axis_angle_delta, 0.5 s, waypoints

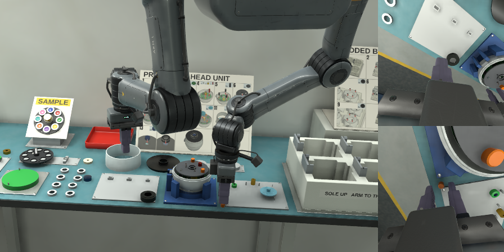R 136 5 36, 0 0 -100, 94 -33 0, 28. L 276 271 156, 0 0 -100, 6 -100 0, 0. Base. Camera -968 487 780, 87 -29 -40, -30 -95 4

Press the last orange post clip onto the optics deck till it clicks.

right position: 0.0 0.0 -1.8; rotation: 0.89 -0.22 -0.41 0.1; gripper: 0.0
left position: 0.0 0.0 0.0; gripper: 0.0
base: 0.0 0.0 0.0
